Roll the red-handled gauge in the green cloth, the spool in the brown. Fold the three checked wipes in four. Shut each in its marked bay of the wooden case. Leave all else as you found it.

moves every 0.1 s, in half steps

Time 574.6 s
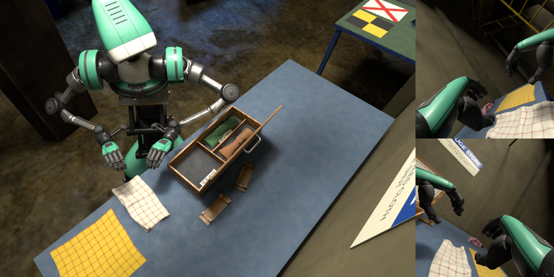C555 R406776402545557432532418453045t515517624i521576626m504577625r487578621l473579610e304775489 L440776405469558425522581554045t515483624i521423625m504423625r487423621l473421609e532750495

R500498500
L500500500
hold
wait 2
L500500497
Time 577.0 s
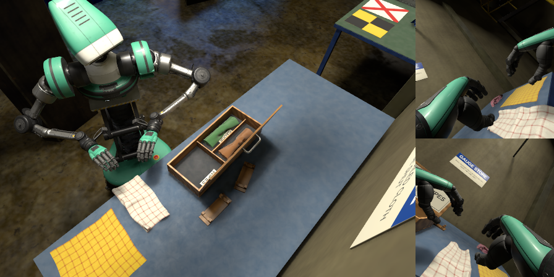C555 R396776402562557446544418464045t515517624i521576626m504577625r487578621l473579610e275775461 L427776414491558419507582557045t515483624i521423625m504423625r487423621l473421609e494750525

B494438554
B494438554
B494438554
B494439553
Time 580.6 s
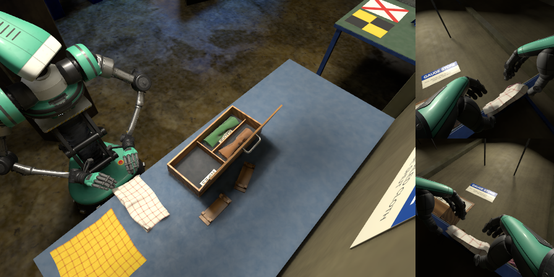C555 R387812394587541471539409487055t515512624i521581626m504582625r487582621l473584610e255791413 L407811413531541414486591538055t515488624i521419625m504418625r487418621l473416609e409771534

R531522480 L516524469
R526510484500500500500 L515510475
R518504491 L510502484
R507500497
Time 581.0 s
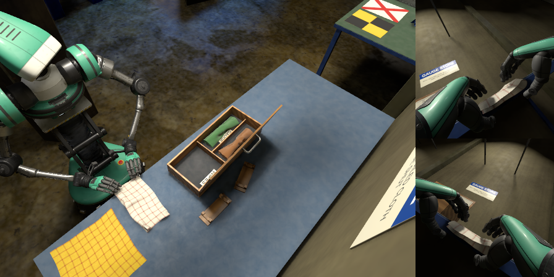C555 R392814391587540471538409487055t515512624i521581626m504582625r487582621l473584610e261791411 L410813408531541414486591538055t515488624i521419625m504418625r487418621l473416609e408773529

L500498497
R499498498
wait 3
L498500501
L500500503
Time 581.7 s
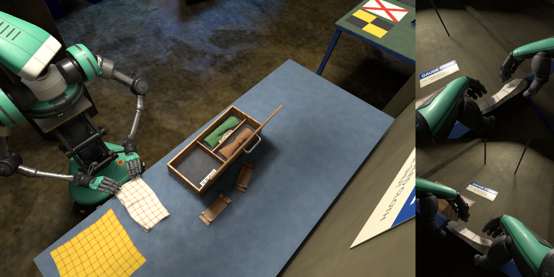C555 R392814391587541471539409487055t515512624i521581626m504582625r487582621l473584610e261791411 L409813408531541414486591538055t515488624i521419625m504418625r487418621l473416609e408773528

hold
hold
hold
R502500499
R503500497 L502500496
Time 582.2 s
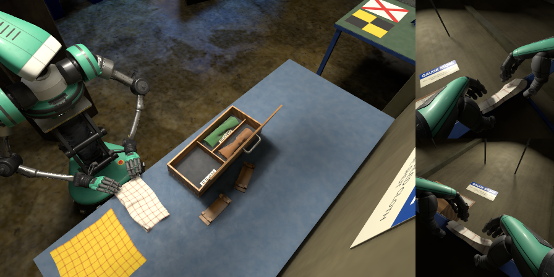C555 R392814390587541471539409487055t515512624i521581626m504582625r487582621l473584610e261791411 L409813408531541414486591538055t515488624i521419625m504418625r487418621l473416609e408773529

R506500495 L505500493
R507500492 L508500491
R507500492 L508498491
R507500492 L508498491
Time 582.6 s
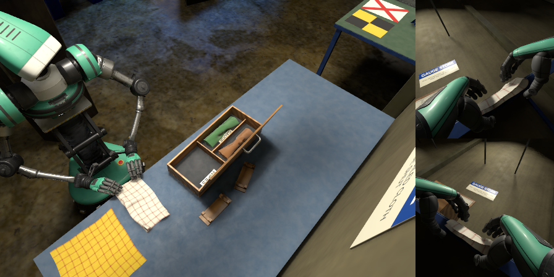C555 R393814389587541471539409487055t515512624i521581626m504582625r487582621l473584610e263791410 L411813406531541414486591538055t515488624i521419625m504418625r487418621l473416609e408773527

R509498492 L509498492
R508496494 L508498494
R505494496 L506494495
R502492496 L503490495
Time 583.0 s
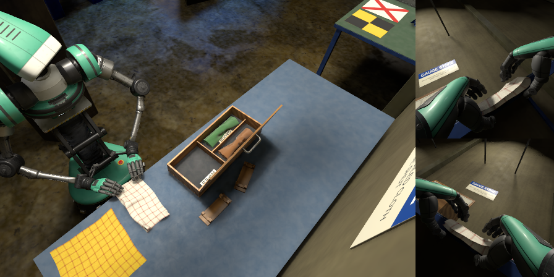C555 R395813388587541471539409487055t515512624i521581626m504582625r487582621l473584610e264791410 L413813405531541414486591538055t515488624i521419625m504418625r487418621l473416609e408773526

R502488499 L502486496
R502486499 L500486500
R500488500 L501488502
R500488500 L501488502
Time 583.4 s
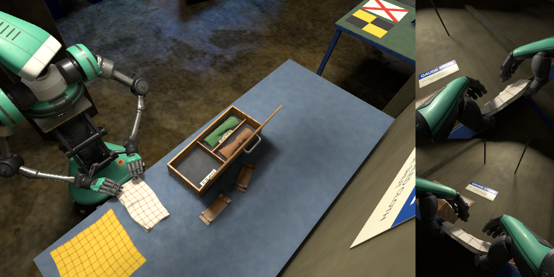C555 R395811387587541471539409487055t515512624i521581626m504582625r487582621l473584610e264791409 L413810405531541414486591538055t515488624i521419625m504418625r487418621l473416609e409772527

R498488501 L500488500
R498488501 L498488501
R498490501 L498490501
L500492500
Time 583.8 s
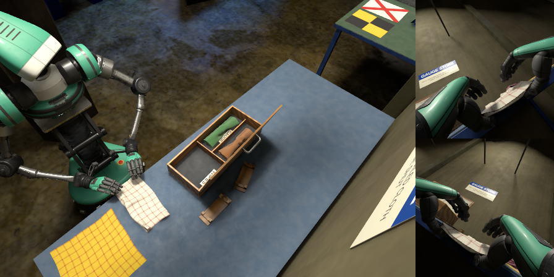C555 R395809388587541471539409487055t515512624i521581626m504582625r487582621l473584610e263791410 L413808405531541414486591539055t515488624i521419625m504418625r487418621l473416609e409772528

R500496500
hold
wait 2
R497500500t500506500i500495500m500495500r500495500l500497500 L498500501t500494500i500505500m500505500r500505500l500506500
R497502500 L497502503
